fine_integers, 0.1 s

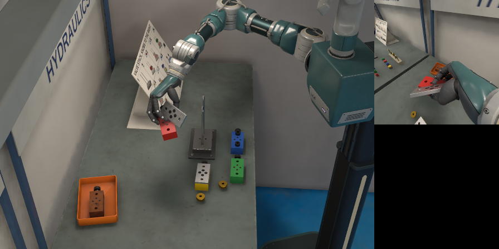R 583 -85 298, -3 57 -82, 100 5 -1, 26, tips 14 24 124, 21 52 121, 3 77 126, -13 74 121, -28 71 109. Base. Camera 837 1179 1334, -19 -75 -64, -97 25 -1
58304,-8525,29804,-18234,-19093,-5653,2583,1395,2351,12401,2061,5179,12057,314,7689,12632,-1288,7430,12132,-2830,7146,10925,0,0,0

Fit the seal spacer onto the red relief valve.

58273,-8586,30119,-18242,-19097,-5652,1095,1497,6372,10696,2044,5107,12040,502,5378,11733,-1177,6711,11954,-2737,6784,10906,-657,-15,-202
